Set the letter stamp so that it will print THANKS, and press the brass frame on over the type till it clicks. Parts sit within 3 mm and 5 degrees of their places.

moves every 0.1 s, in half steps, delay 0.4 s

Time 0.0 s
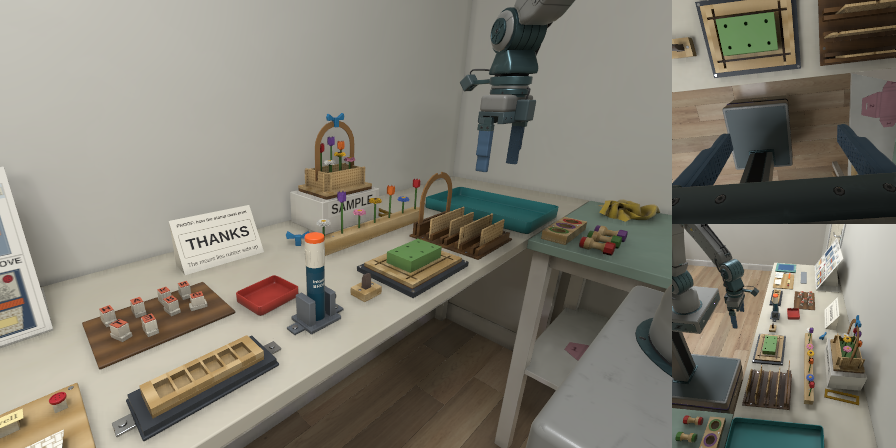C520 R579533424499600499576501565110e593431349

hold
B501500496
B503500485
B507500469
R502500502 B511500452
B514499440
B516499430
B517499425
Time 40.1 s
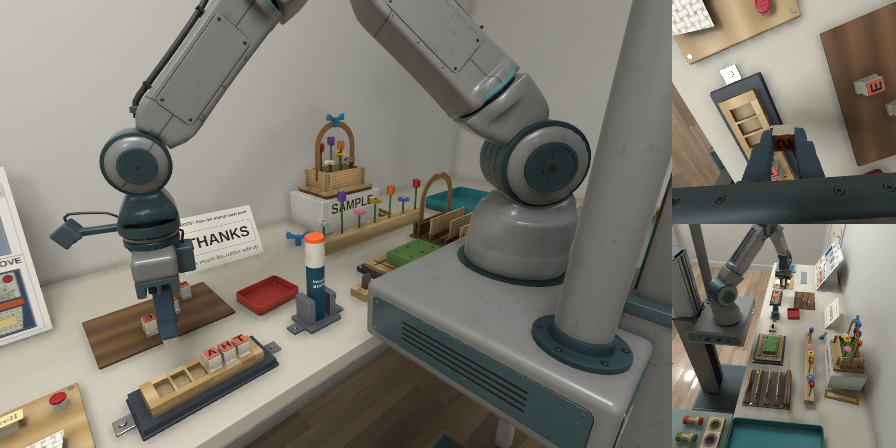C520 R444577352500600500451500587021e502456381

R500516498
hold
hold
hold
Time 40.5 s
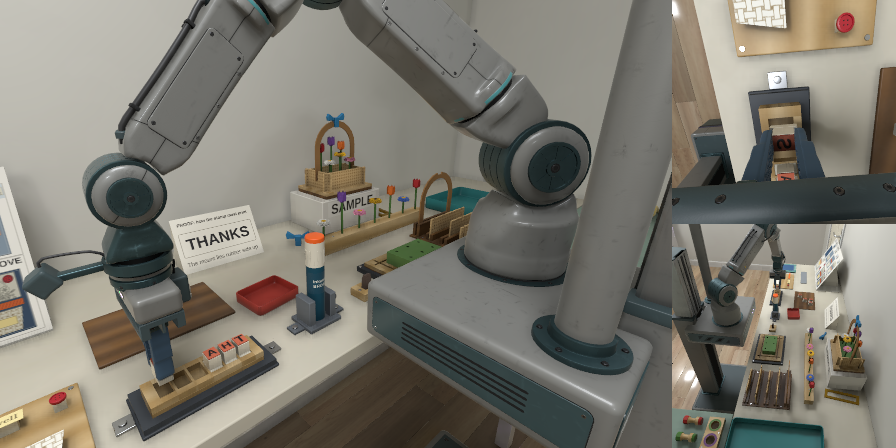C520 R446582342500600500434500575021e498460375

R502502500
R502504498
R501508496
R501510496
R502512498
R500512500
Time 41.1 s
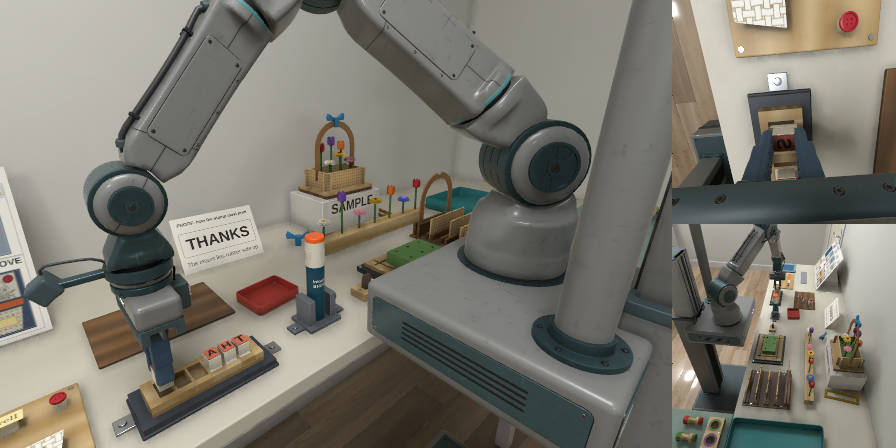C520 R446584342500600500434500575021e497461375

R500512500
hold
R500502500
hold
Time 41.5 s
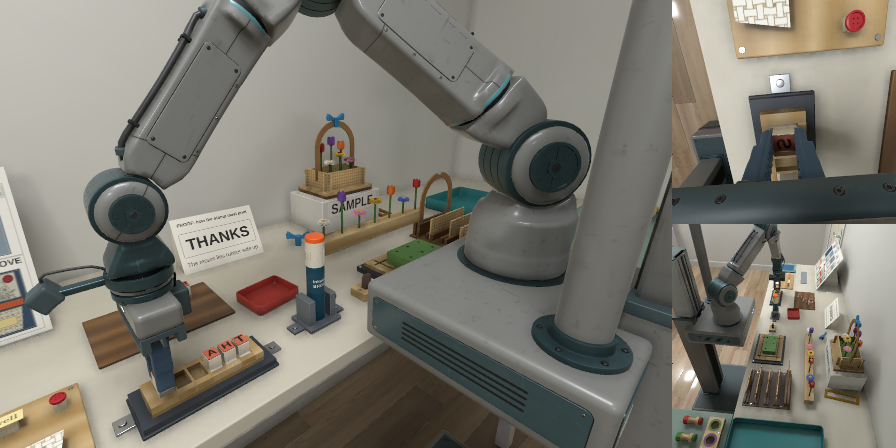C520 R446586341500600500434500575021e496463374

hold
R500502500500500500511
hold
hold
hold
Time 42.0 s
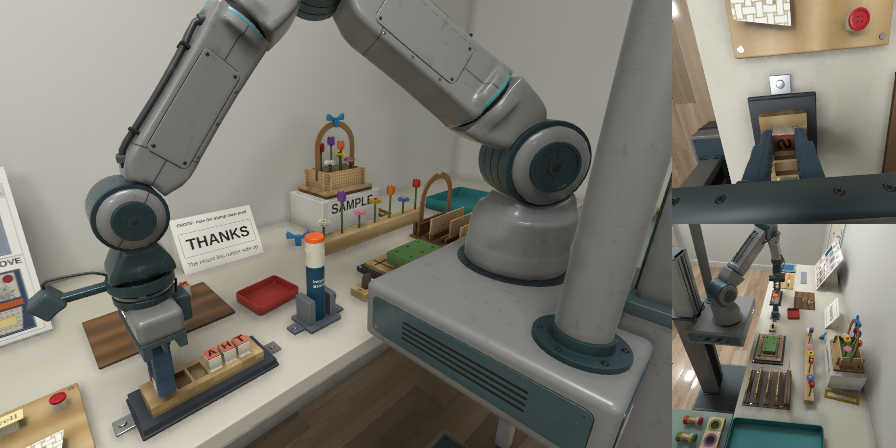C520 R446588341500600500434500575021e496463374

R500490502
R499476504
R496460513
R492448532500500500503
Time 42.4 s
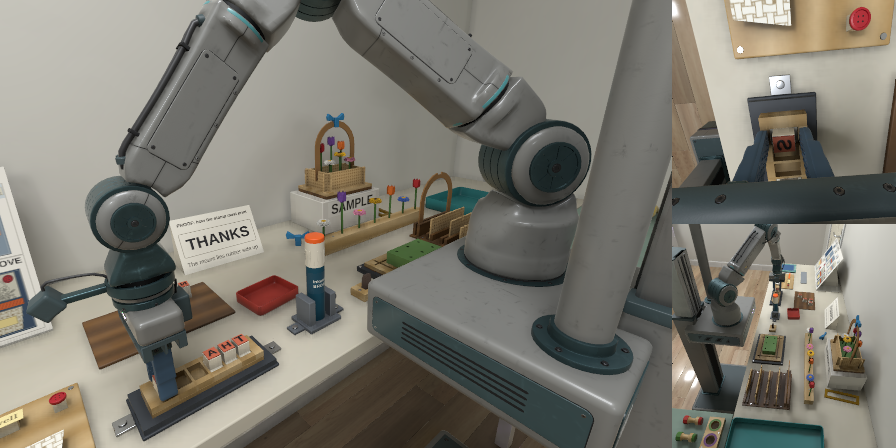C520 R446588341500600500434500575032e495464374

R484454562
R471472593500502500500
R466490615500504500500
R462498626500504500500
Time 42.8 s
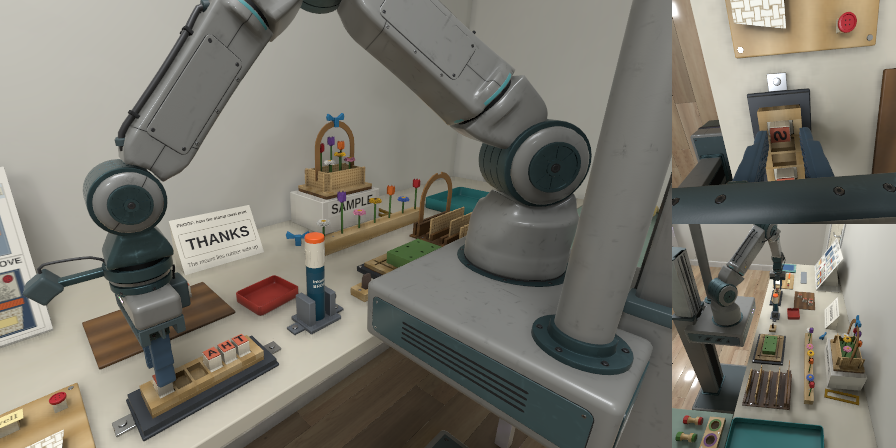C520 R445583343500600500434500575033e497461375

R462500630500504500500
R462500630500504500500
R462500628500504500500
R462500626502504500500
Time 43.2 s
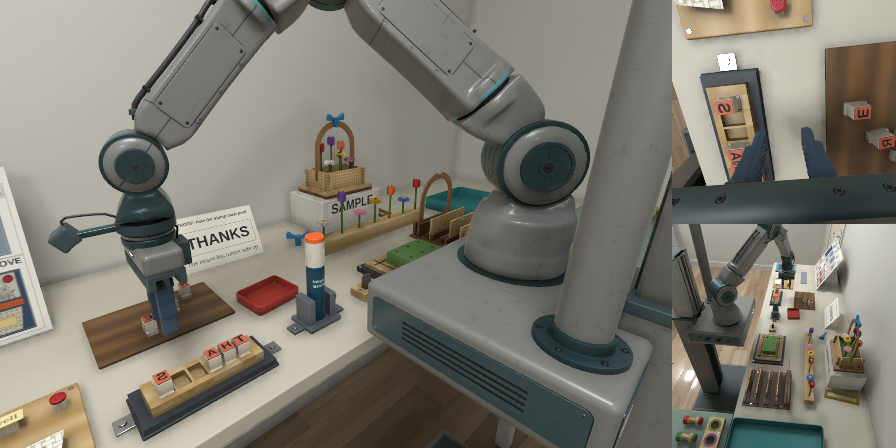C520 R439577362500600500435500576035e500458385

R466508615502504500500e494534560
R471522593
R482534565500502500500
R490538534
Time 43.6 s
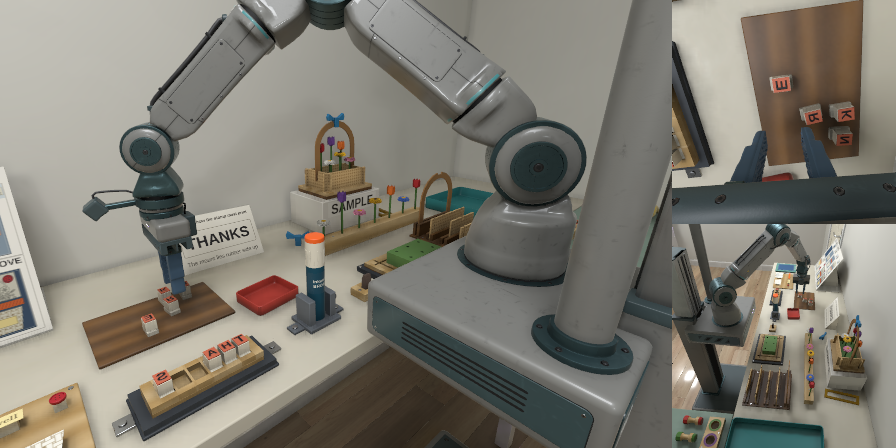C520 R432577385500600499437500578035e499462400

R496532513
hold
hold
hold
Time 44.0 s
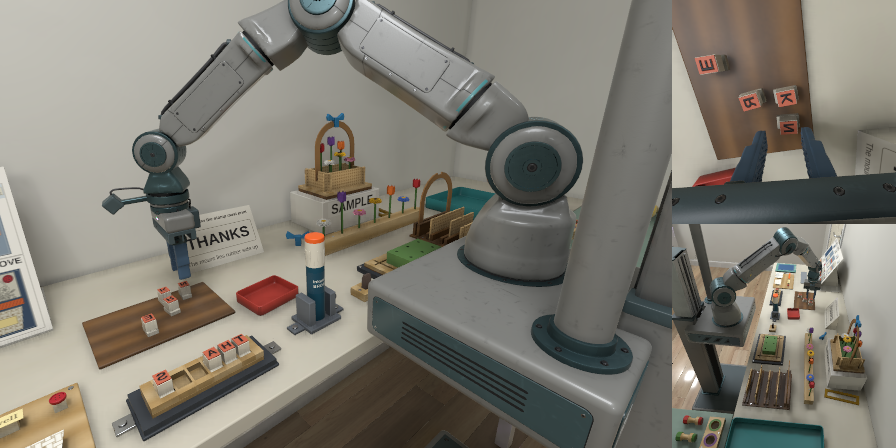C520 R426582405500600500439500579035e497470410

hold
R500502500
R502506502500502500500
R502510502
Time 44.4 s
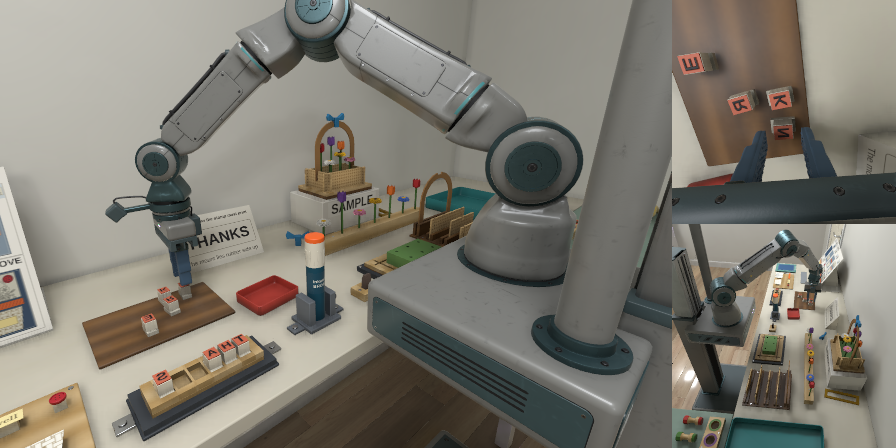C520 R426585406500600500439500579035e495472411

R502512502
R500512500
R500512500
R500512500
R500512500
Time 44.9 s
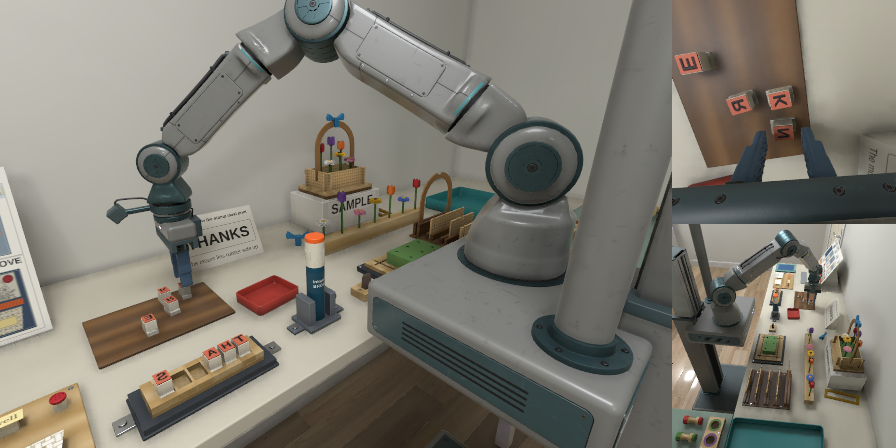C520 R426586406500600500439500580035e495473411

R500512500
R500510500
R500506500
hold
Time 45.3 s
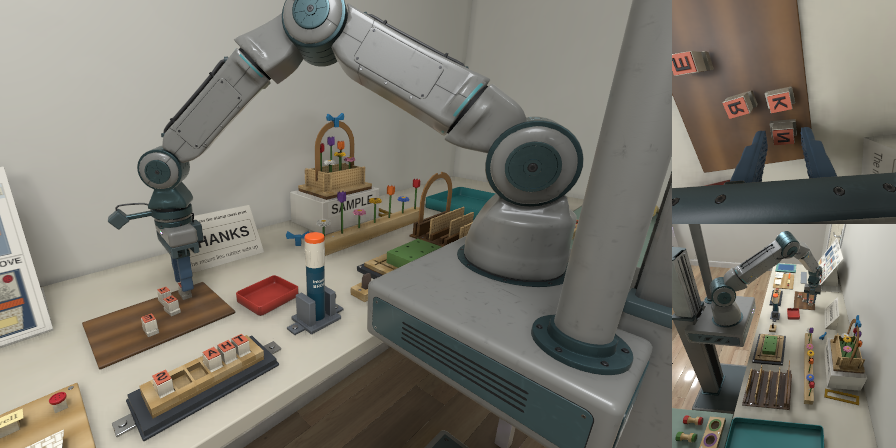C520 R426589406500600500440500580035e494474411

hold
R500500500500500500482
hold
hold
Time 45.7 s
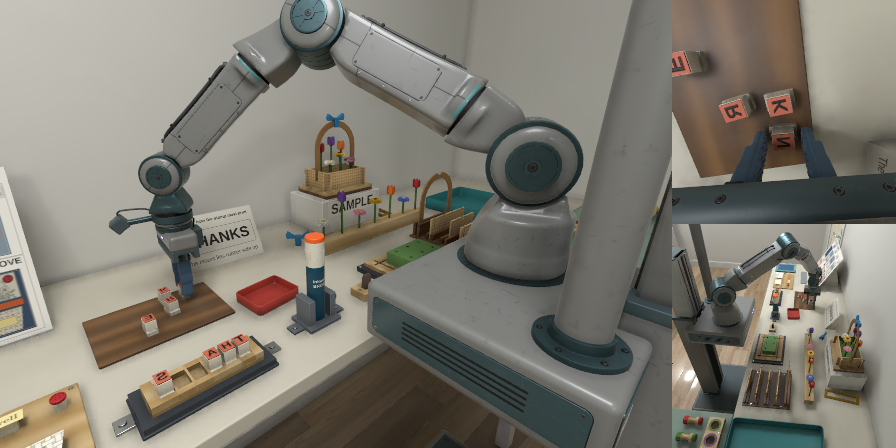C520 R426591406500600500440500580035e494475411

hold
hold
R500486500500500500496
R502468500
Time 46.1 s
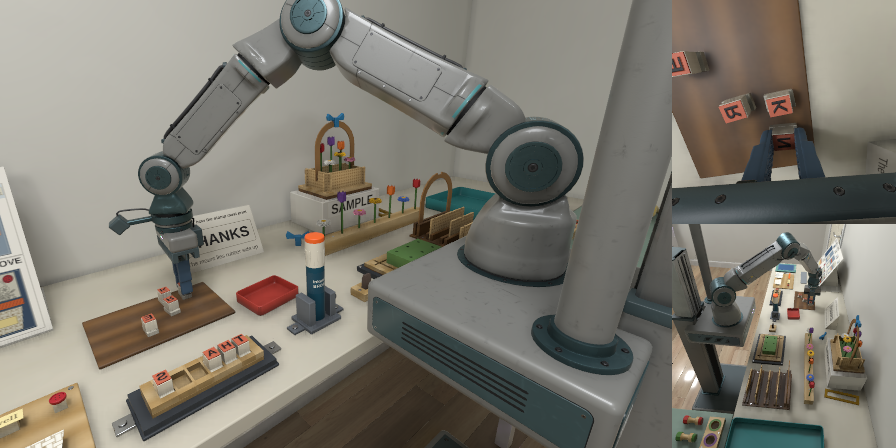C520 R426591406500600500440500580021e494475411

R505446495500508500500
R509434484500520500500
R516440466500546500500
R523462451500574500500
R527484442500592500500
R527494442498598500500
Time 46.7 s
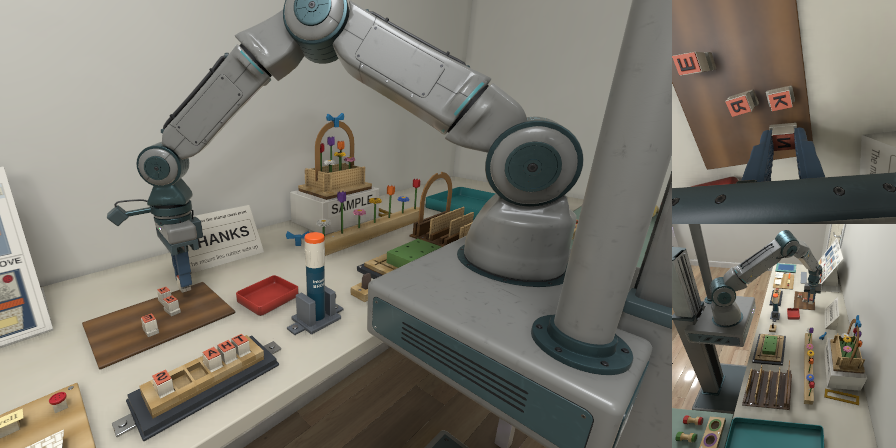C520 R426586406500600500441500581021e496472410

R527498442498598502500
R529500441500598500500
R529500441500598500500
R527500442498600500500
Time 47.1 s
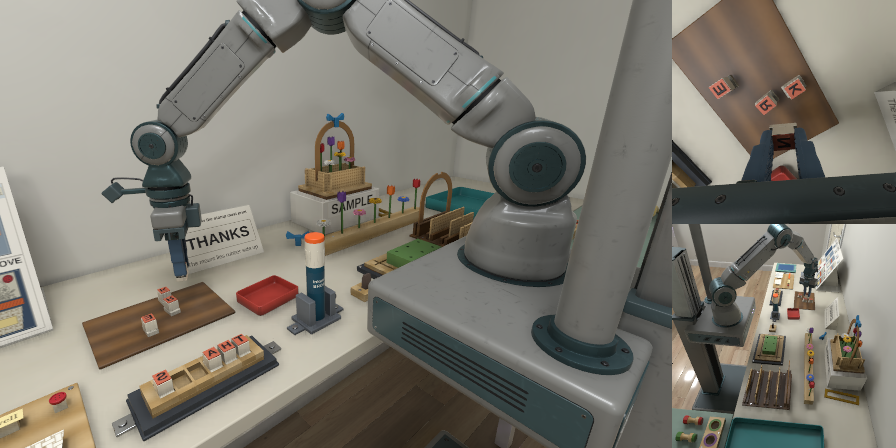C520 R430577397500600500483500599021e499463401

R528500444498600500500
R528500444500600500500
R527500442500598500500
R527500442500598502500
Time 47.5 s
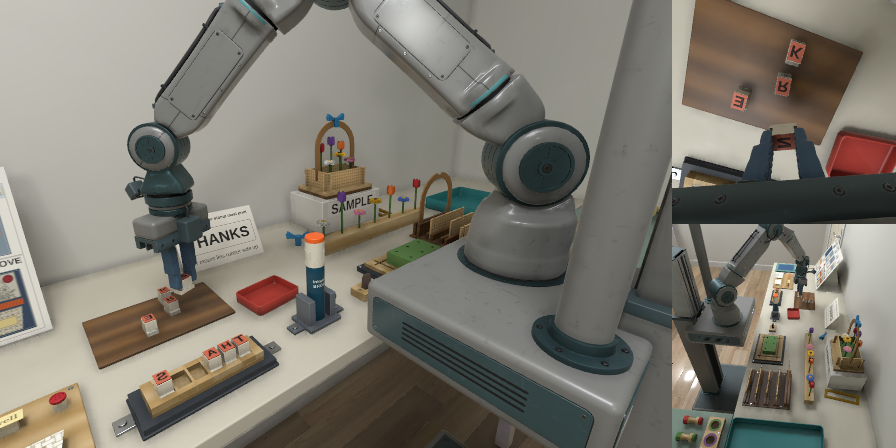C520 R436577385500600500550500587021e501458388

R528498444500598502500
R530500443500600500500
R527500442498600500500
R527502440498598500500
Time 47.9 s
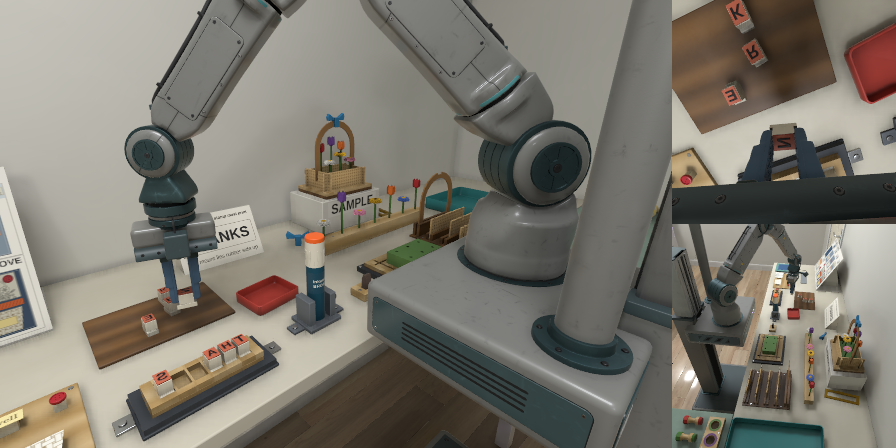C520 R442577373500600500594500534021e503455374

R529510439500584500500
R530524437500562500500
R523534453500536500500
R513538475500516500500
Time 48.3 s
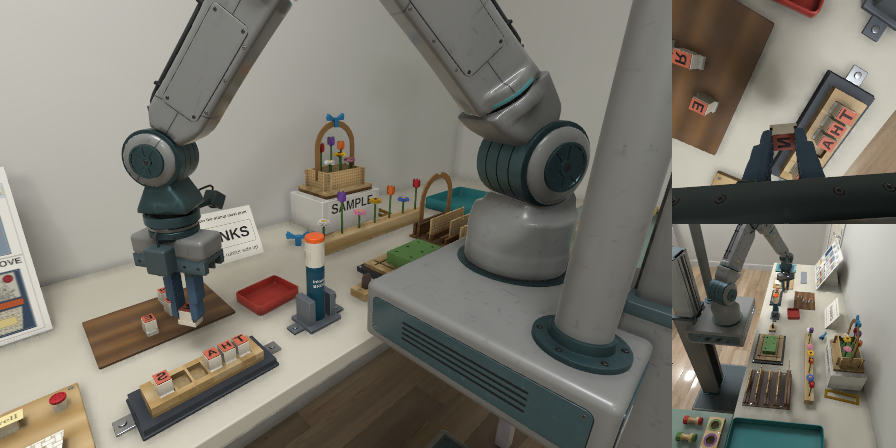C520 R448577362500600500594500465021e508453361

R505526493
R502512498
hold
hold
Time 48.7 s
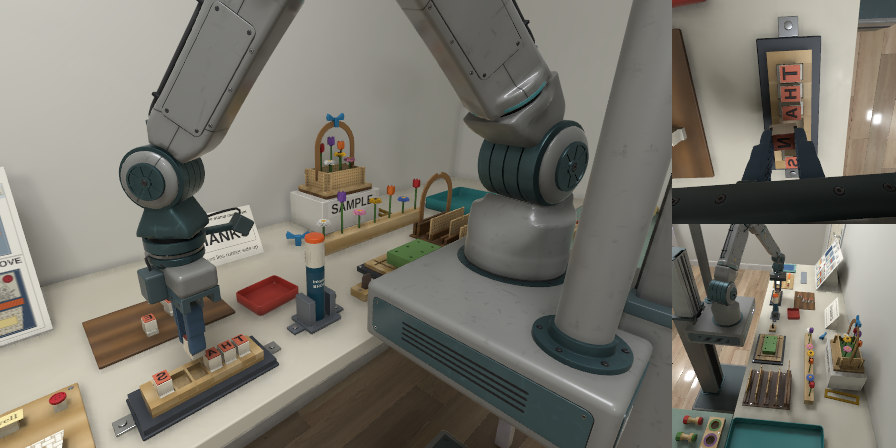C520 R453581350500600500568500427021e510455349

hold
R500502500
R499506496
R499510496
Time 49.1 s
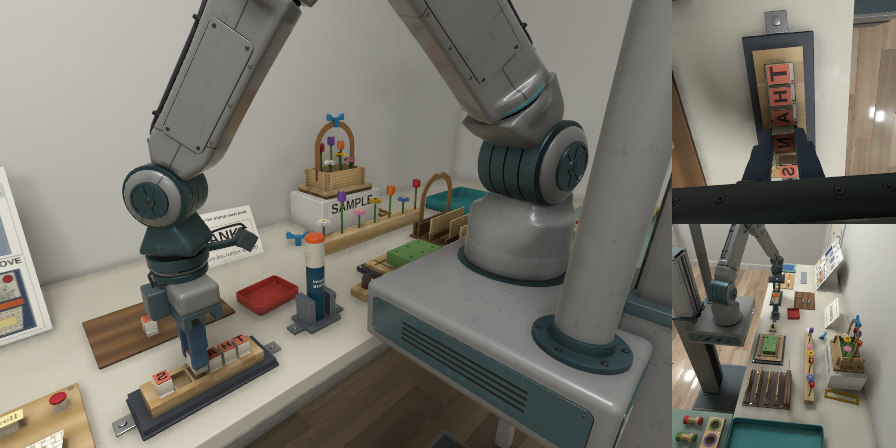C520 R454584349500600500567500425021e509457348

R500512498
R500512500
R500512500
R500510500
hold
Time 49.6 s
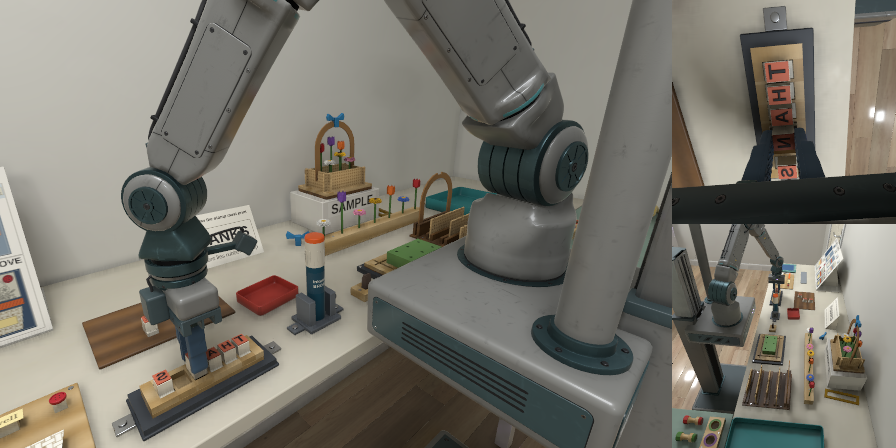C520 R454586348500600500567500425021e508457348

hold
R500502502500500500511
hold
hold
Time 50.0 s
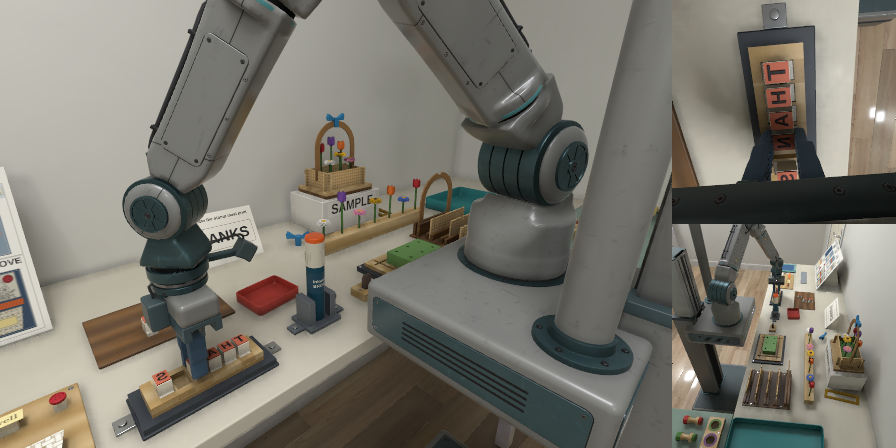C520 R454588348500600500567500426021e507459348

hold
R502490500
R500476500
R494460509
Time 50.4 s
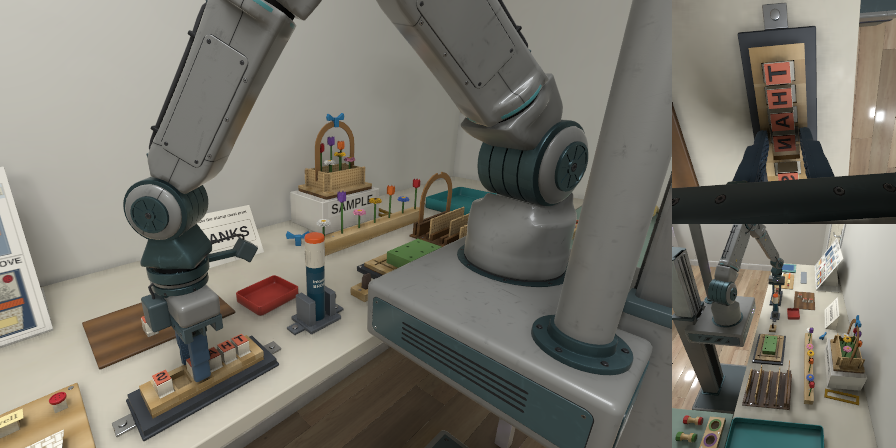C520 R454588349500600500567500426032e507459348

R483448526
R467454551
R453472574
R441490593500498500500
R433498603
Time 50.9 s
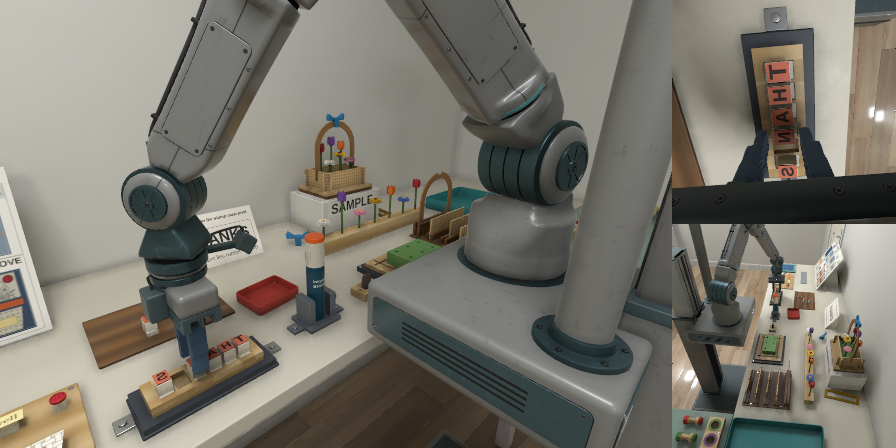C520 R454585348500600500567500426032e509456348

R431500607500498500500
R429500608500498500500
R431500605500496500500
R431500605
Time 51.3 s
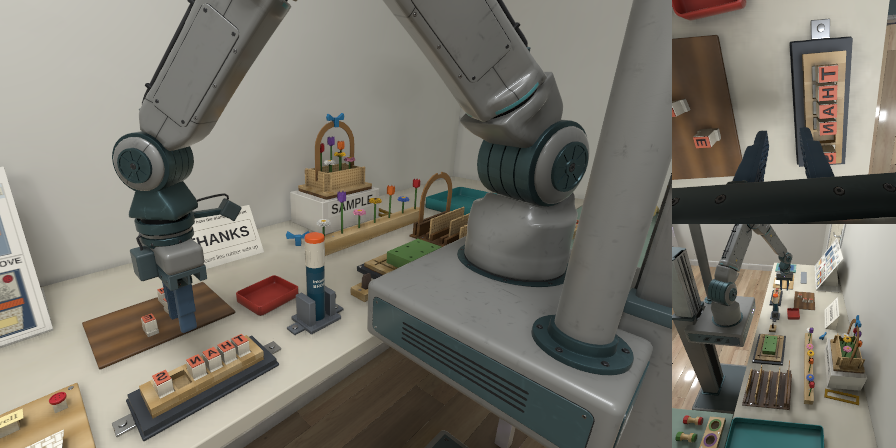C520 R444577362500600500567500426032e506456356

R439510594
R452526575500498502500
R468536547
R484536523
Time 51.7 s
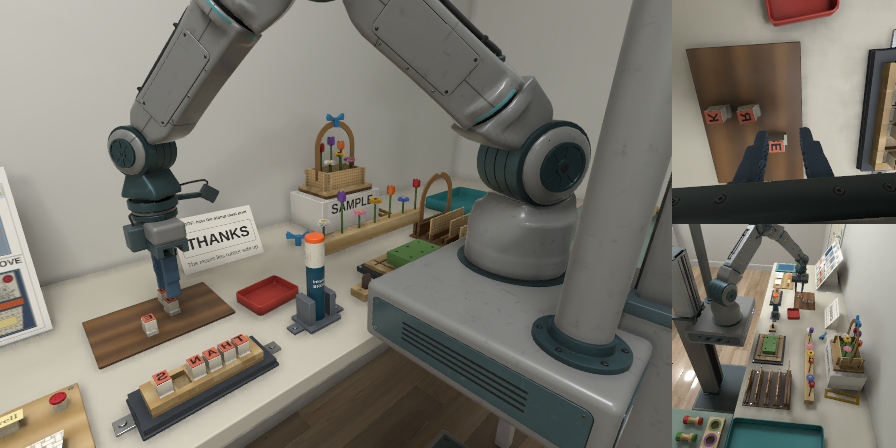C520 R432577381500600500568500427032e497463368

R495526507
R500514500
hold
hold
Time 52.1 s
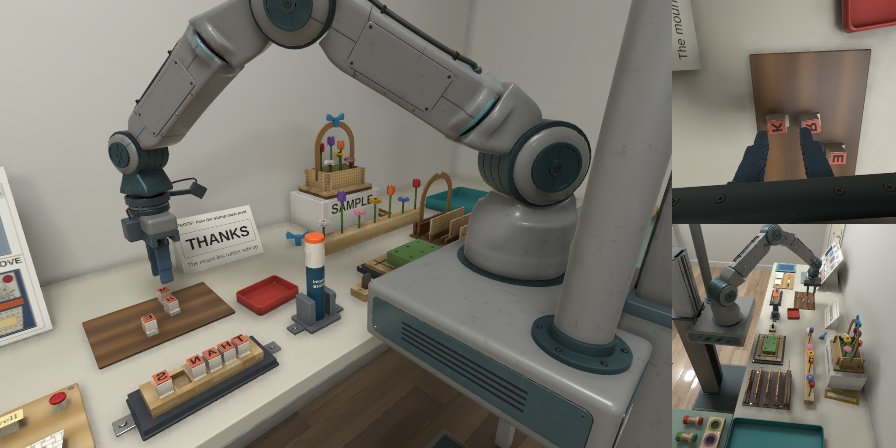C520 R419582400500600499570500428032e489473377

hold
R500500500
R498506498
R496510499
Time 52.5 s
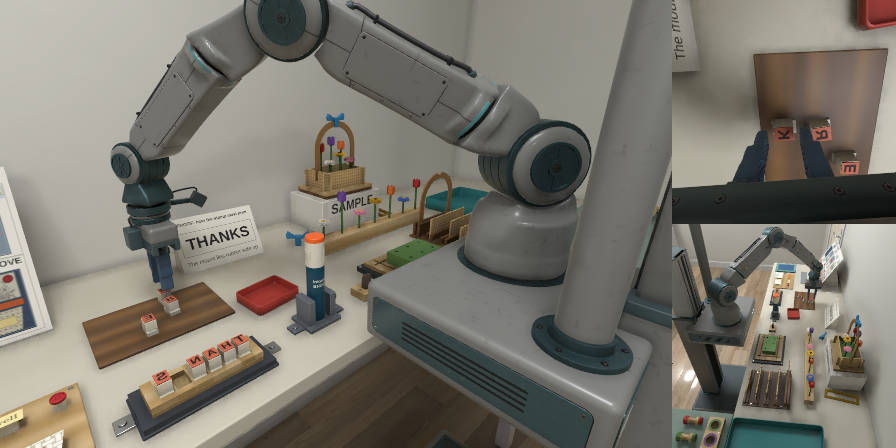C520 R419586401500600500570500428032e487476378

R496512499
R500512500
R502512500
R500512500
R500512500
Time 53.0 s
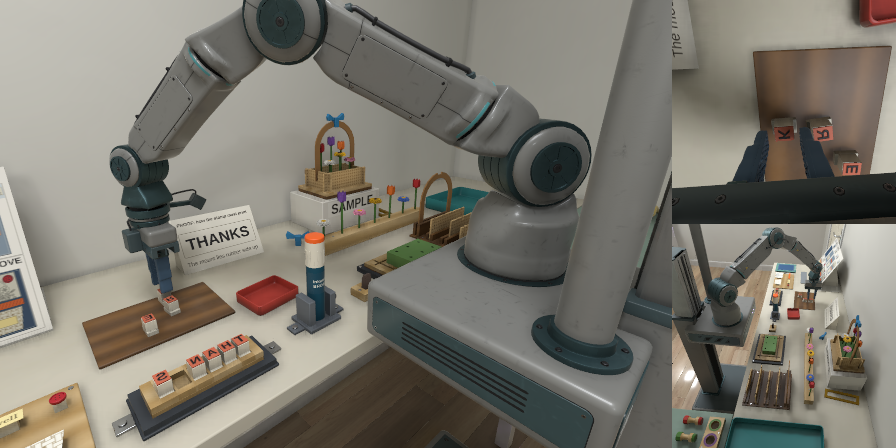C520 R418587400500600500570500428032e487477378

R500512500
R500510500
R500508502
hold
